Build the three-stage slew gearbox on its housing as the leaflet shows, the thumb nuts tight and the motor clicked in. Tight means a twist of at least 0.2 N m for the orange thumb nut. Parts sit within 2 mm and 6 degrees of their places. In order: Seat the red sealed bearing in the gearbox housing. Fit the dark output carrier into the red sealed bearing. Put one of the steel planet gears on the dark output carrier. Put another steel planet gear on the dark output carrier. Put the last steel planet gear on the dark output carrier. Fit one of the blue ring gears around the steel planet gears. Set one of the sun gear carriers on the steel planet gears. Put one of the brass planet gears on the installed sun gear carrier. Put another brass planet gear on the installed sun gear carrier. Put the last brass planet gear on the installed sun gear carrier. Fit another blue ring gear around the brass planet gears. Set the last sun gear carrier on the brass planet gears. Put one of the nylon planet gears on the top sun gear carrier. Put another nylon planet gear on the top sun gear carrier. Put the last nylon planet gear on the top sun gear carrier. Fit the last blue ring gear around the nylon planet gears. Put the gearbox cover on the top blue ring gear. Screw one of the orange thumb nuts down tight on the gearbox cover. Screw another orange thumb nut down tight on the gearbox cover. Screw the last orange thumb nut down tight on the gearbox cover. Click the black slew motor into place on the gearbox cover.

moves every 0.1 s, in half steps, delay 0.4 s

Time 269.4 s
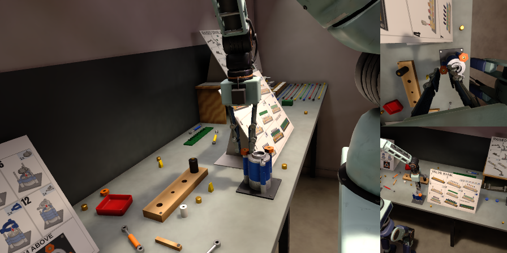C518 R527571413499600498589500455024e508447347

R500500500502608499500
R500500500502606499500
R500500500503608498500e463546490
R500500500503608498500
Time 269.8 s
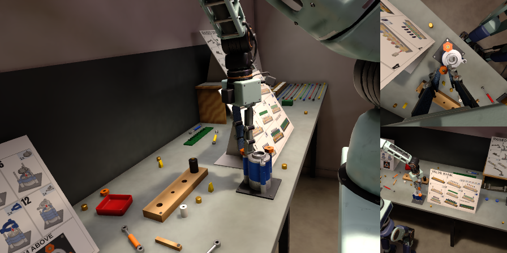C518 R527571413500600498530498405024e498456344

R500500500503602498500
R500500500501564497500
Re490516495
hold
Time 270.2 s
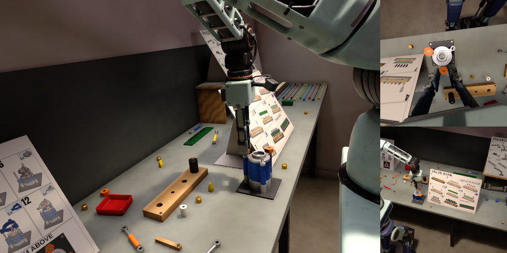C518 R527571413499600498452498412024e490465343

R500500500502500499500
R500500500502500499510
R500500500500500500508
hold
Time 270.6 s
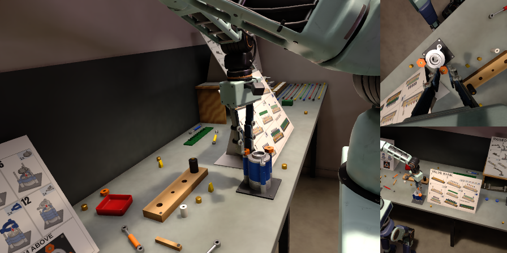C518 R527571413500600498416499445024e486471342

hold
R502500499500492500500
R502500499500456500500
R500500500500418500500e520470502
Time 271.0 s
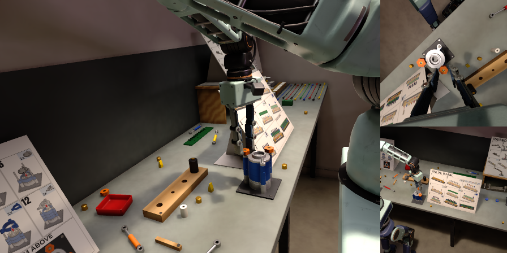C518 R527571413500600498416499445034e486471342

R500500500498400501500
R500500500498398501500
R500498500498398501500e531460504
R500498500498396501500
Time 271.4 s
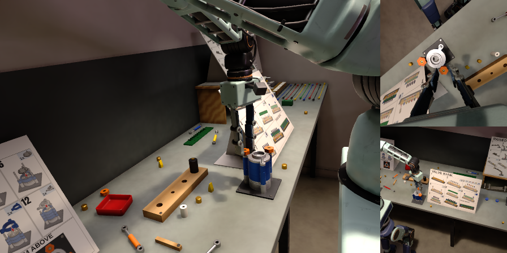C518 R527571413500600498425499434033e488469342

R500500500500394500500
R501500502500394500500e538462507
R500498500498396501500
R498500501498396501500
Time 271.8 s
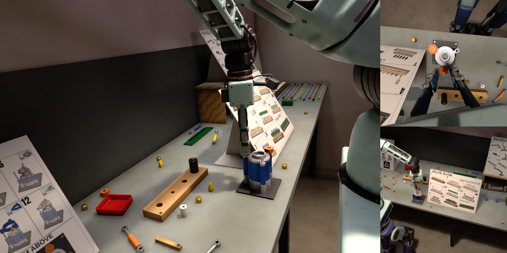C518 R527571413500600498490498400033e494460343

R500500500498396501500
R500500500498396501500e541472512
R500500500498396501500
R500500500498396501500
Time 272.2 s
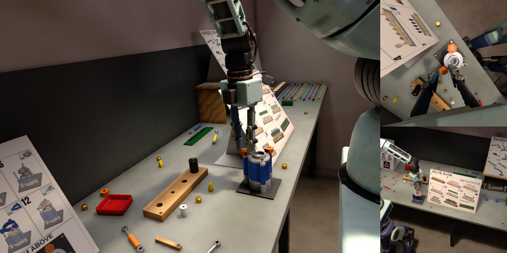C518 R527571413500600498564499423033e502452345

R500500500498396501500
R501500502500396500500e538480512
R501500502500396500500
R499500498498396501500
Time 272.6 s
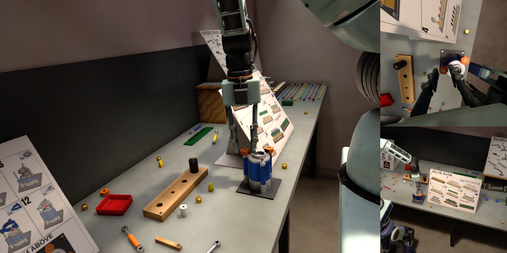C518 R527571413500600498600500490033e512445348

R500500500498396501500
R500500500498398501500e531490511
R498498501498396501500
R500500500498396501500
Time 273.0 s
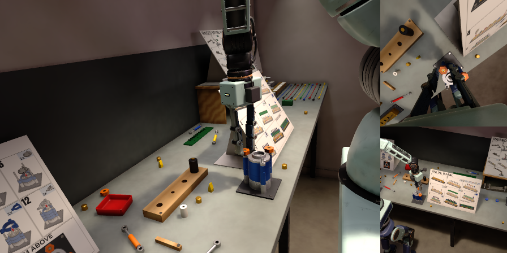C518 R527571413501600499578500563033e521440351

R500500500499396503500
R500500500499396503500e524492509
R500500500500398500500
R499500498500400500500
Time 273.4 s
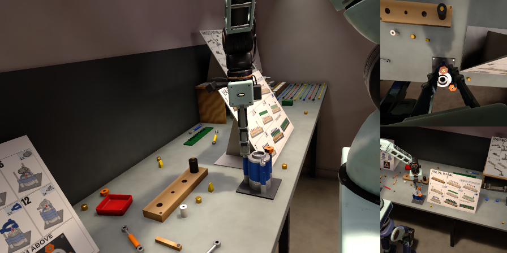C518 R527571413500600498511502599033e529437354

R500500500498422501500
R500500500498448501500
R500500500500472500500
R500500500500486500500
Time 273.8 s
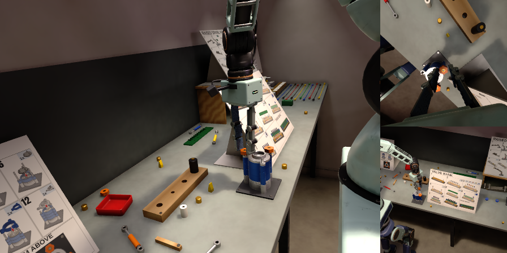C518 R527571413500600499438501578032e534436356

R500500500
hold
hold
R500500500501500502477
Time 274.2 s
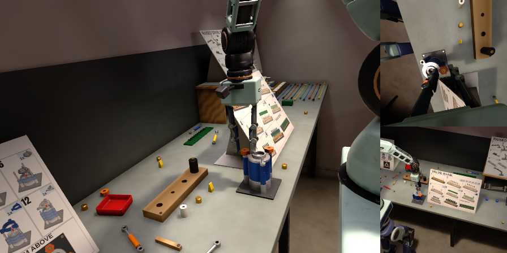C518 R527571413501600498411501545033e537435357

hold
R500500500500500500500
hold
hold
hold
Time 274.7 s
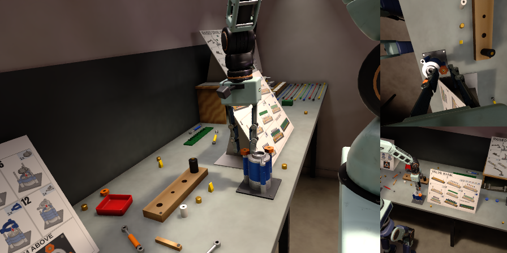C518 R527571413500600498410501543032e538435357

R500500500500524500500
R500500500500564500500
R500500500502592499500e473506491
R500500500501602497500
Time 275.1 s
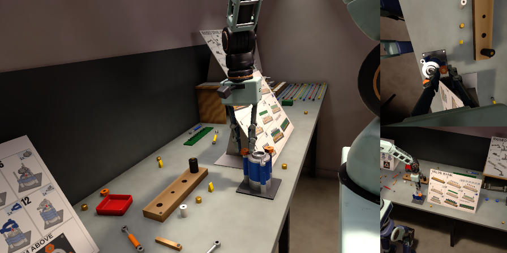C518 R528570413500600498410501543024e538435357

R500500500501604497500
R500500500502604499500
R500500500502604499500
R500500500502604499500e464512487
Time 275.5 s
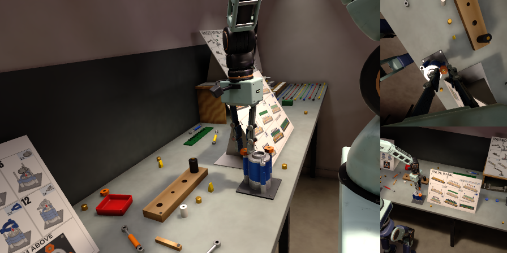C518 R527571413500600498435501576024e535436356

R500500500502604499500
R500500500501606497500
R500500500501604497500
R500500500502602499500
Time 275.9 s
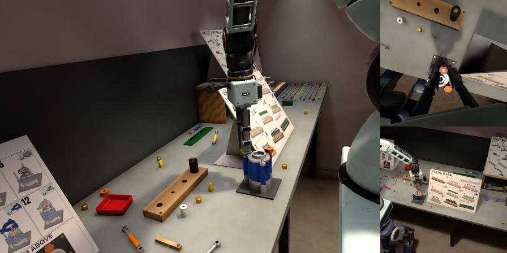C518 R527571413500600498506502600024e529437354

R500500500503604498500e456522483
R500500500501604497500
R500500500501602497500
R500500500501604497500
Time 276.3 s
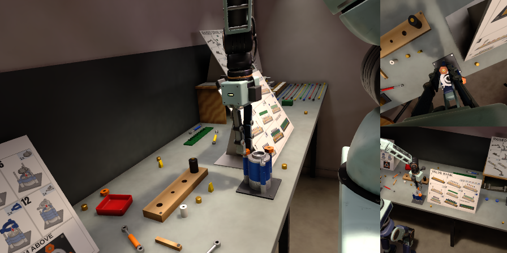C518 R527571413500600498575502566024e522440352

R500500500501606497500e450534484
R500500500501606497500
R500500500502604496500
R500500500502604496500e451540486
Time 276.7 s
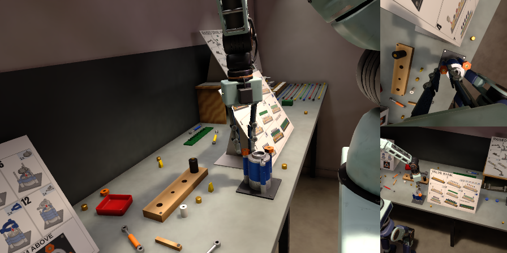C518 R527571413499600498600500495024e513444349

R500500500502604499500
R500500500502604499500e457544491
R500500500502604499500
R500500500502606499500
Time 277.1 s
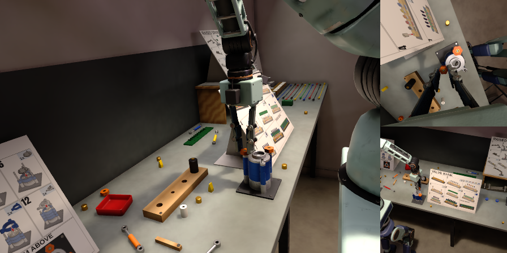C518 R527571413500600498567499426024e503451346

R500502500503606498500e463546490
R500502500503606498500
R500502500502592499500
R502502499500568500500
